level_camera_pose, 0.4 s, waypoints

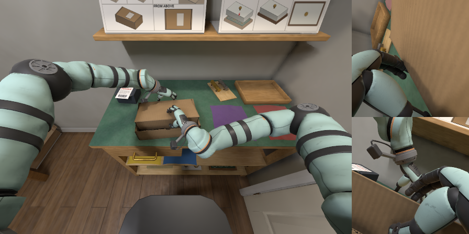R -26 414 317, -52 73 45, -8 -57 82, 46, tips 12 10 105, 18 68 105, 4 69 105. L -52 461 483, -2 95 33, -100 0 -8, 74, tips 13 4 104, 18 -83 105, 3 -82 105. Base. Head 0 43. Camera 536, 0 79 62, 100 0 0
R493603329448573545492443582046t500500500i500500500m500500500 L487615371498595533400500492074t500500500i500500500m500500500 B500500500 E500500

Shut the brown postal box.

R494604328450581531491460591049t499500500i500503500m499503500 L487615370498595533400500493074i503500500 E499500
